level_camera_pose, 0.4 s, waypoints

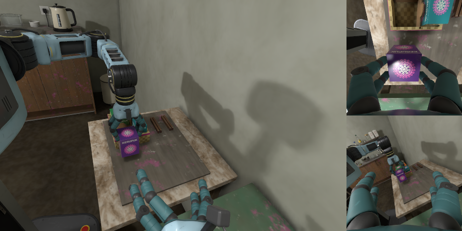R 27 306 195, -22 16 96, 92 36 16, 112, tips 19 -66 131, 19 66 131, -19 66 131, -19 -66 131. L -124 440 496, 1 100 -1, 91 0 40, 61, tips 19 38 131, 19 -39 131, -19 -39 131, -19 39 131. Base. Camera 1360, 6 57 82, 99 -10 0
R507576299478516596592536516112t500500500i500500500m500500500r500500500 L469610374501600499591500540061t500500500i500500500m500500500r500500500 B500500500

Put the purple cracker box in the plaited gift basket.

R507576299478516596592535515112 L458600403500600500591500542046t500488499i500519497m500519497r500482497
